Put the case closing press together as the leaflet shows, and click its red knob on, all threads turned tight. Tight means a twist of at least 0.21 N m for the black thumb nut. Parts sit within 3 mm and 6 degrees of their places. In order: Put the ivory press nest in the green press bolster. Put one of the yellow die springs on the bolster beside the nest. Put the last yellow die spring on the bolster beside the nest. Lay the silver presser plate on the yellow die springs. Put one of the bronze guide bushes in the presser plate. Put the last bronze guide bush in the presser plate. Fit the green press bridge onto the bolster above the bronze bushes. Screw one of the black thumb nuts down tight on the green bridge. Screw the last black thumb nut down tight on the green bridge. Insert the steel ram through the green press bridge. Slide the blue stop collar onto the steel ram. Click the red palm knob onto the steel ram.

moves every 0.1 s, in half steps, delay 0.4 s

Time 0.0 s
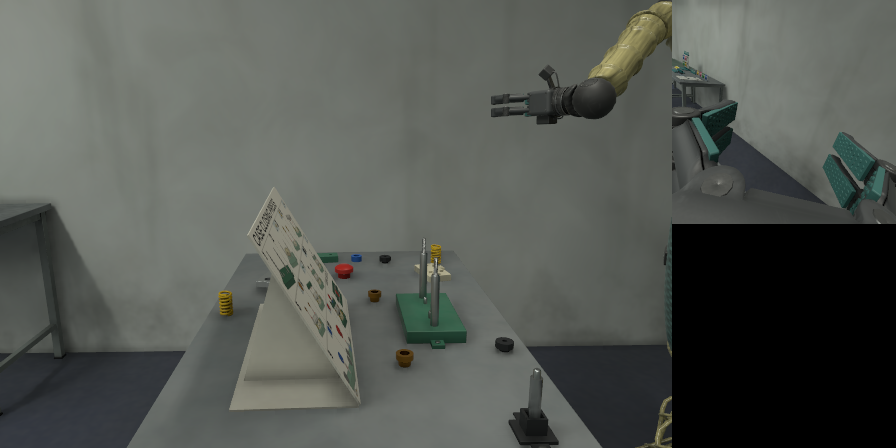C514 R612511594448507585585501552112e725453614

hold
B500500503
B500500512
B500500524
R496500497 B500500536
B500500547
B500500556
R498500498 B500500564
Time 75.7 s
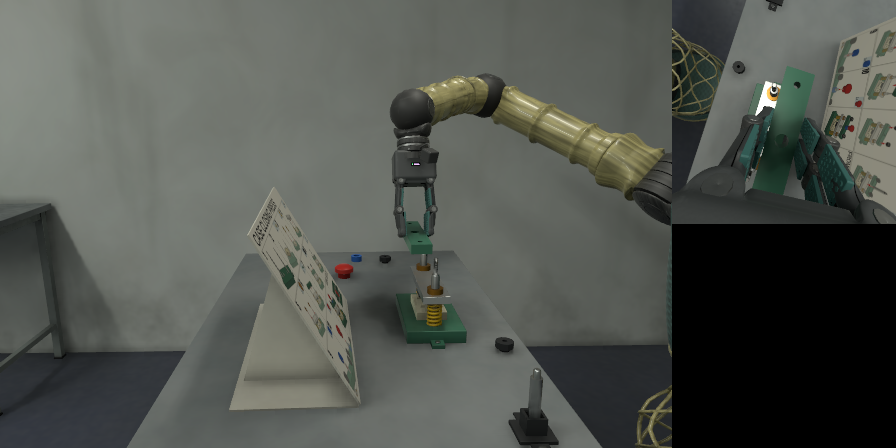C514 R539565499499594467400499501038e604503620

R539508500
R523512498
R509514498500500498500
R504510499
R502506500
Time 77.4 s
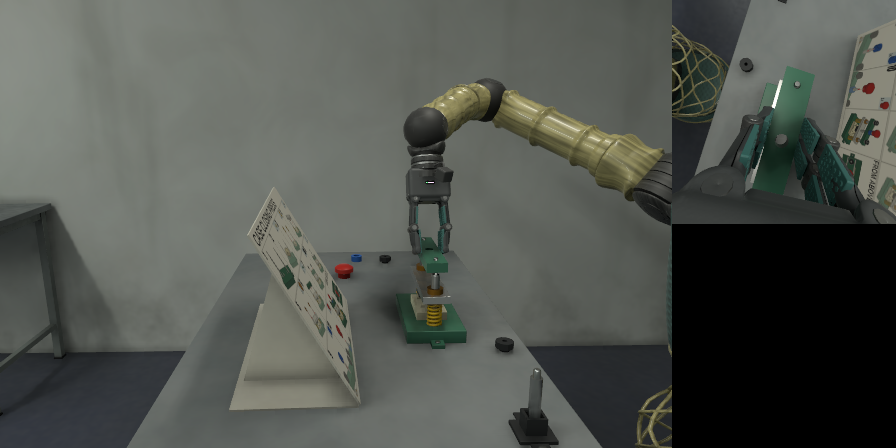C514 R547575499499594467400500501038e605507622

R500502500500500500518
R500500500
hold
R500494498
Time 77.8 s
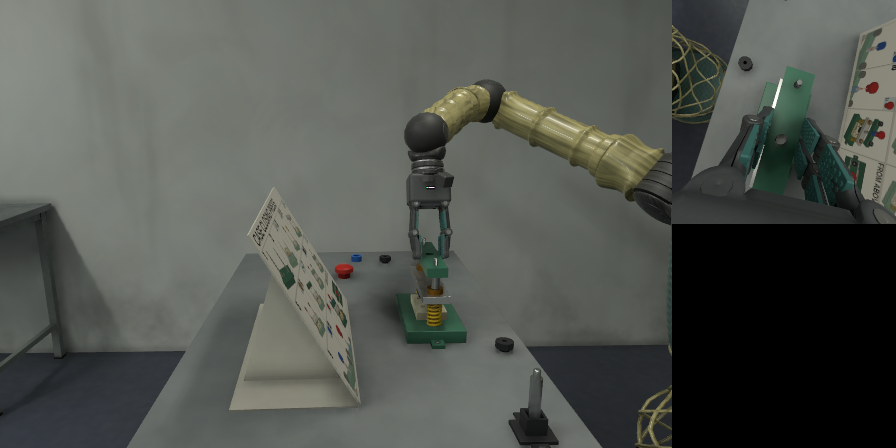C514 R547576499499594467400500501038e605507623

R502476498
R505456497502500500500
R513446486504494499500
R524446472506490499500
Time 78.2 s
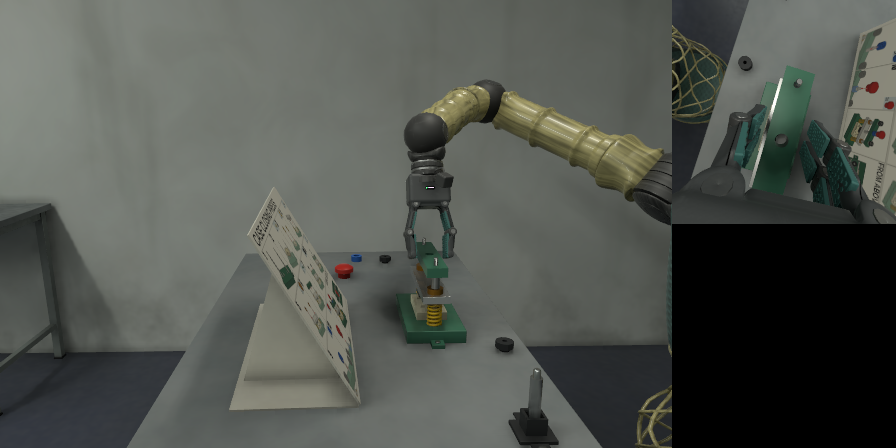C514 R547576499499594467400500501056e605507623

R540458453510484500500e481462462
R553478439514480501500e470458447
R561506431516476501500
R563528431516476503503
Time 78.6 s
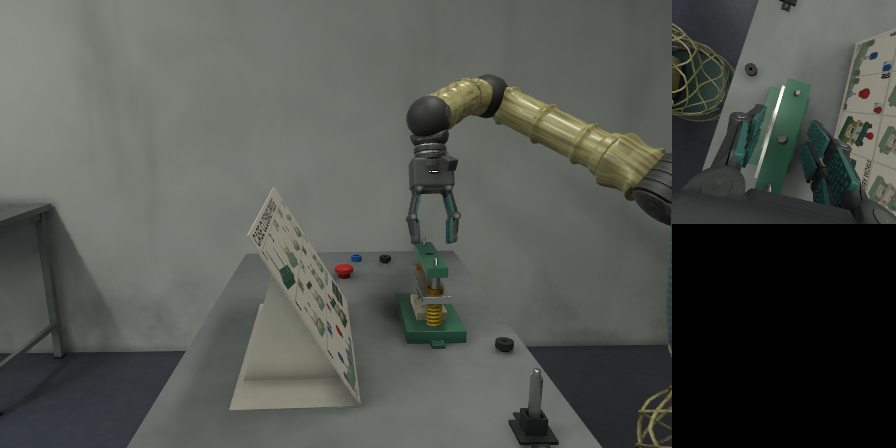C514 R549567497500595469400500498056e606504621

R560544436514476503500
R554556442514476503500
R547570448514476503500
R540578455513476505500
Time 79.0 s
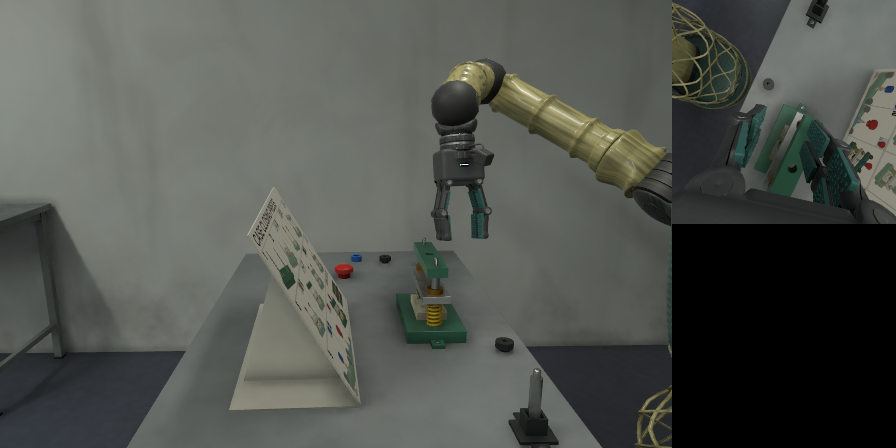C514 R560565484503598479402499483056e600495610

R529582467513476505500
R518580479511478506500
R512564490509484504500
R505542497505490503500
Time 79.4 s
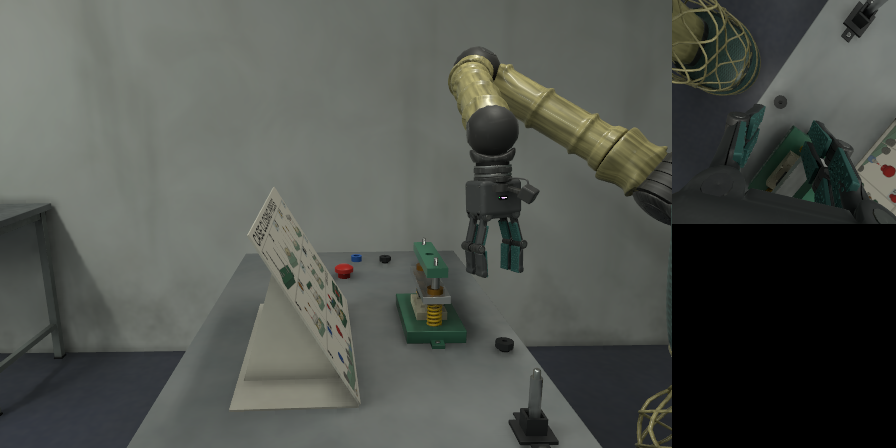C514 R572581471503600492407500463059e587488589

R502520498
hold
R500498500500500500500
hold
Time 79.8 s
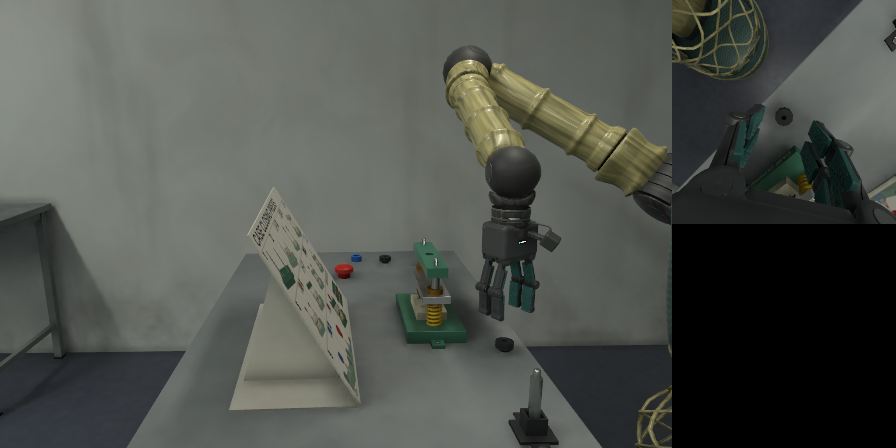C514 R575594468500600500412500452059e581489580

R500502500
R500518500
R500536498
R500548498
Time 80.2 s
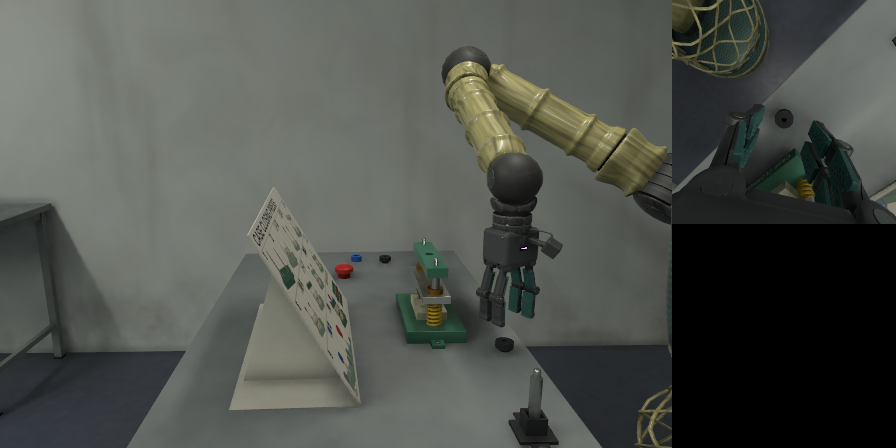C514 R575595468500600500413500451059e580490578

R500550500
R500538500
R502524500500500500489
R502512500
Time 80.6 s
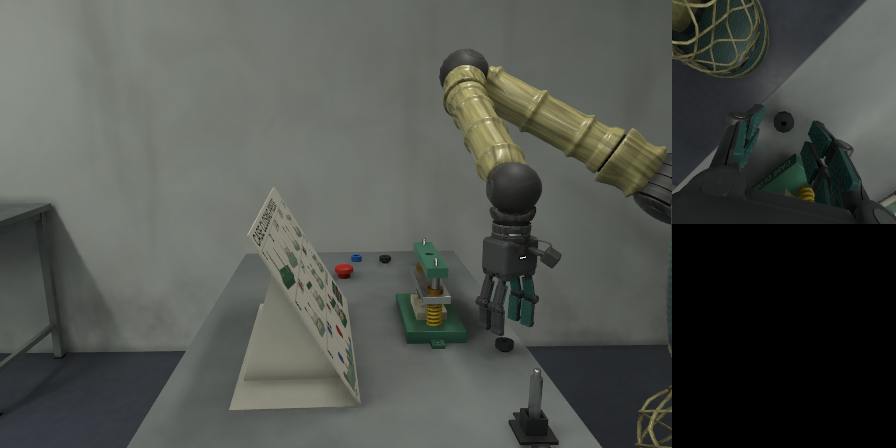C514 R575601468500600500413500451059e578491577

R500506500
hold
hold
R500500500500500500463
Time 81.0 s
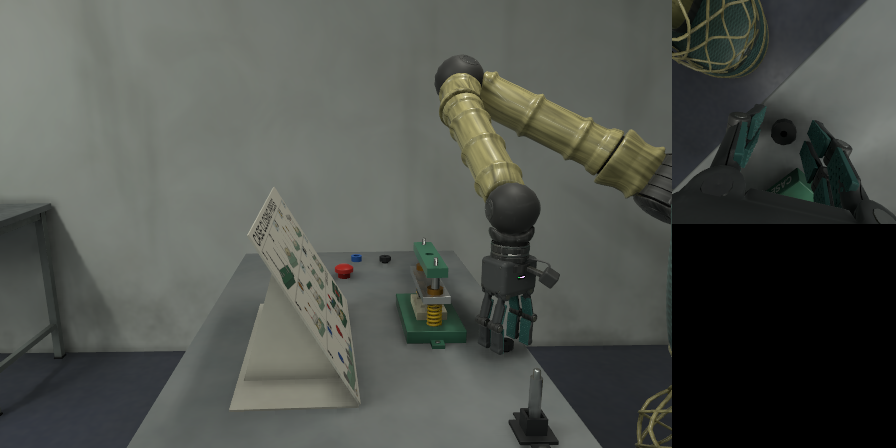C514 R575608468500600500413500451050e575495575

hold
hold
hold
hold
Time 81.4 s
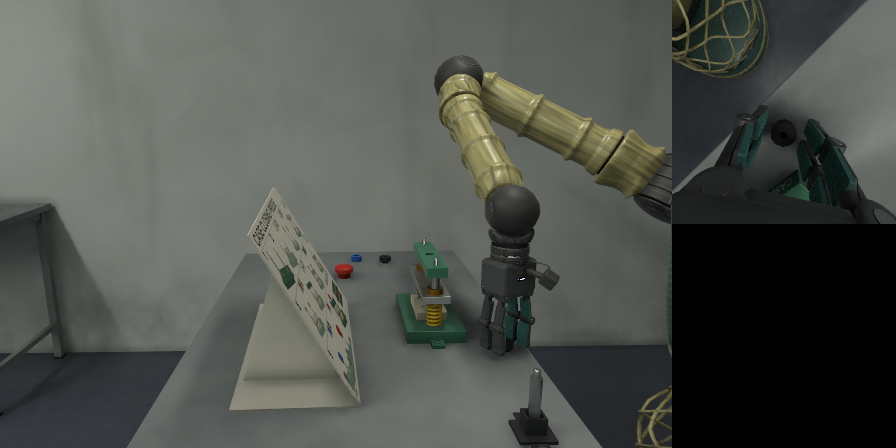C514 R575609468500600500413500451045e575495574

hold
R500474498500498500500
R500446500500496500500
R498420502500488500500
R493406505500478500500
R482400507500472500500
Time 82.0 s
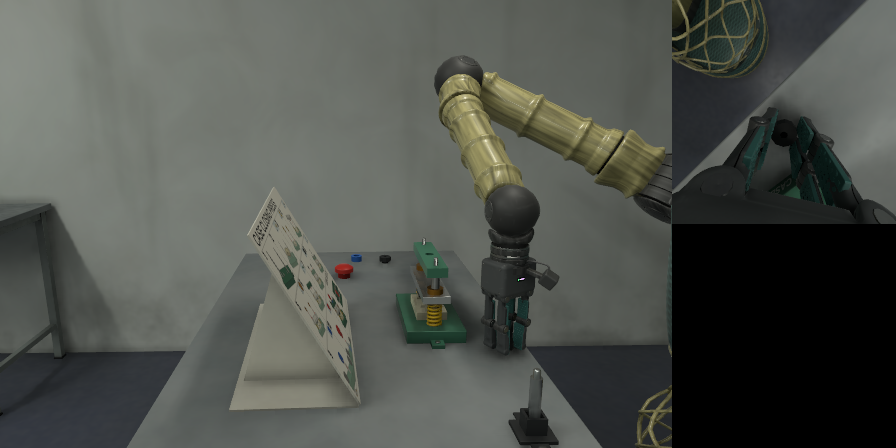C514 R575608468500600500413500451027e576494575

R471398511500468500500e527488538
R460402518502464500500e523498539
R444412527502464500500e519504536
R428432535500464498500e514512533
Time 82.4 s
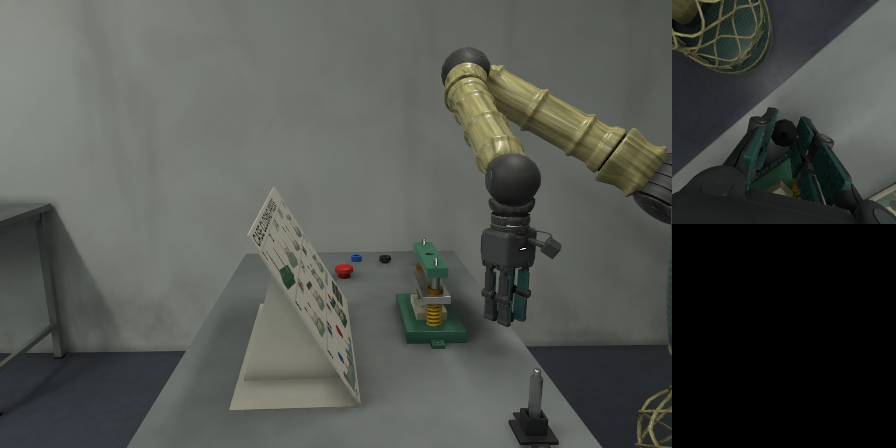C514 R574593469500600500418500443027e581490580

R417450538500464500500e506520530
R410474543502466500500
R412492542502470500500
R432504533502476502500
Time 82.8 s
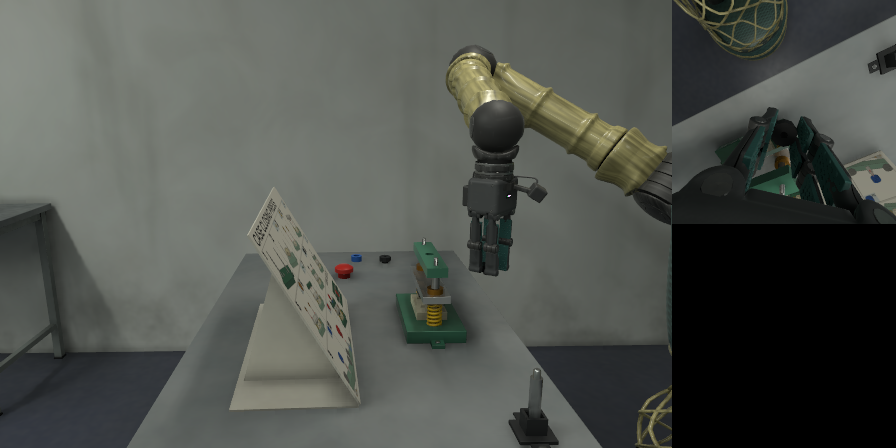C514 R566572473499600500435500424027e586488588

R455510522500484502500
R478506510500492502500
hold
hold
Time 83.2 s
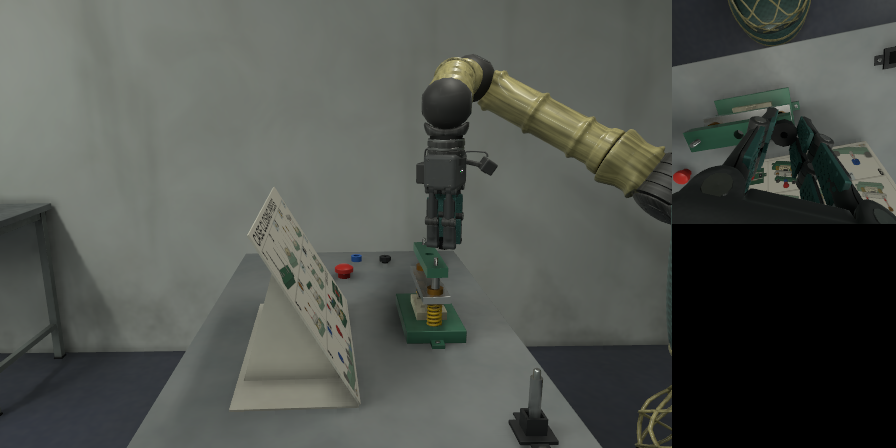C514 R545565482501600500459500409027e586495595

hold
R516502493
R531506488
R531512488
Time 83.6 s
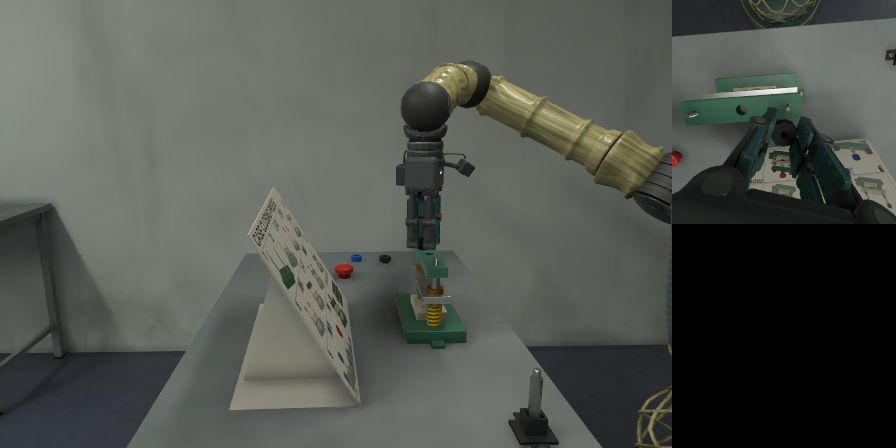C514 R541566485500600500464500407027e586496596

R518516491
R507514497
R502510500
R502508500
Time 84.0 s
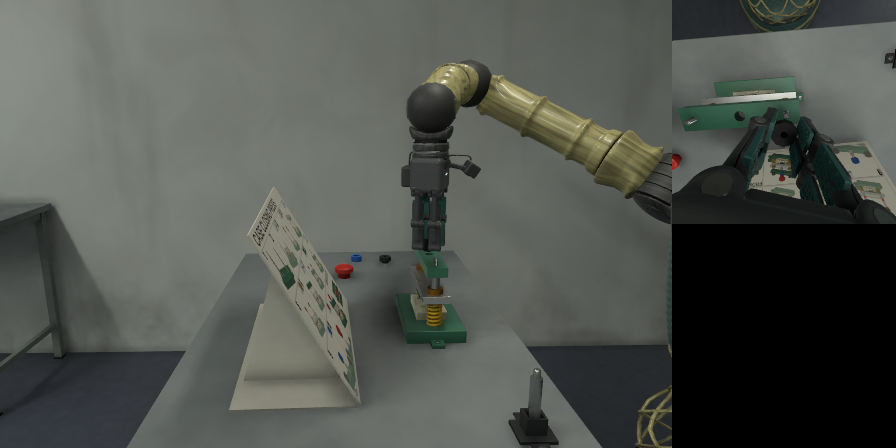C514 R544567483499600500464500407027e586496596

R500508498
R500510498
R500512500
hold
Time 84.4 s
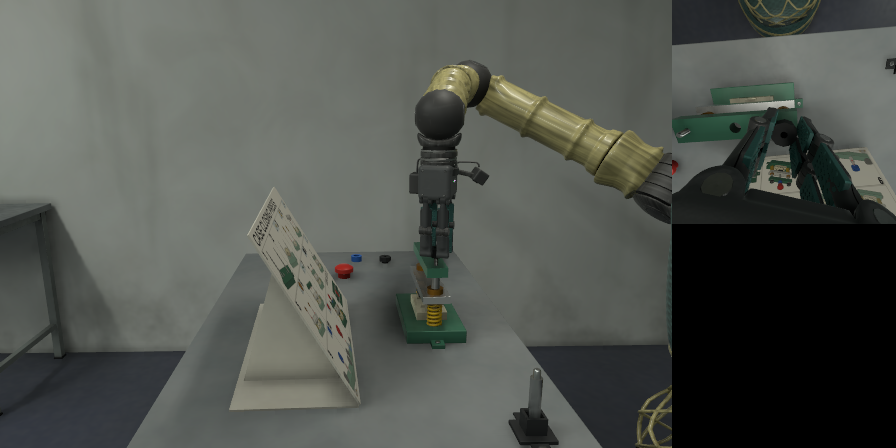C514 R547569483500600500464500407027e586496595

R500502498
hold
hold
R500502498500544500500
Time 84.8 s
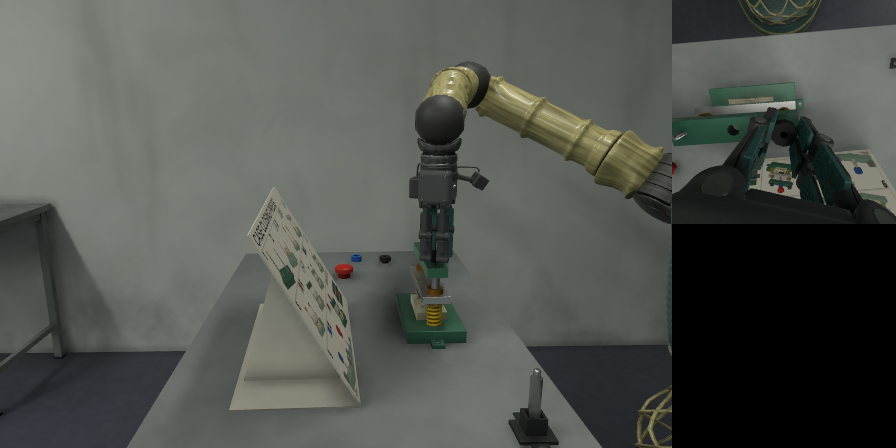C514 R546572483500600500463500407027e585497595

R500502498500590500500
R500502498500606500500
R500502498498606500500
R500502498500606500500
R500502498500608500500
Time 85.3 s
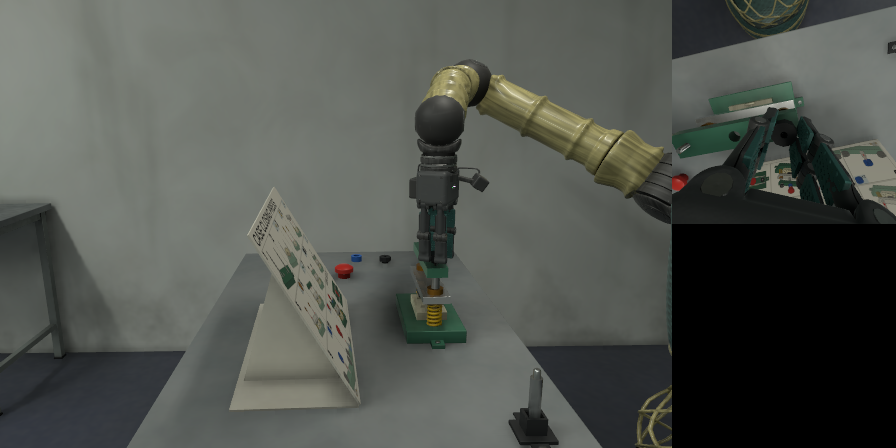C514 R546572483500600500443500418027e586496595

R500502498500608502500
R502502498500608500500
R502502498500606500500
R502502498500606500500
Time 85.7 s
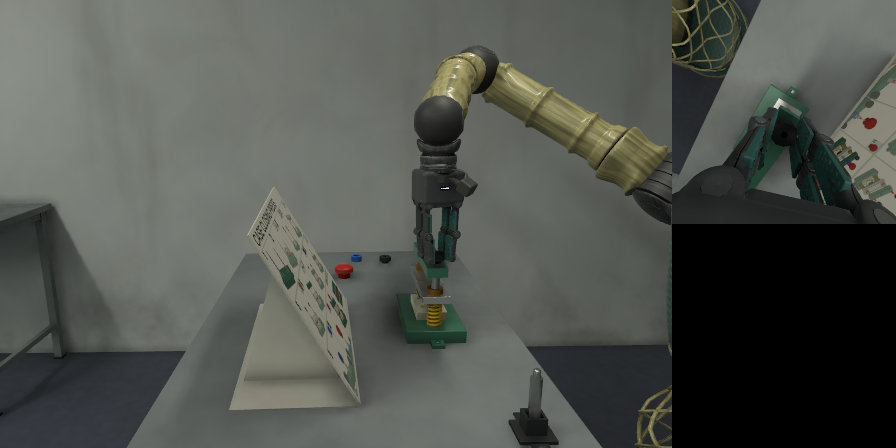C514 R546572483500600500401500483027e589488592

R502502498500608500500
R502502498500608500500
R502502498500606500500
R503502496500606500500
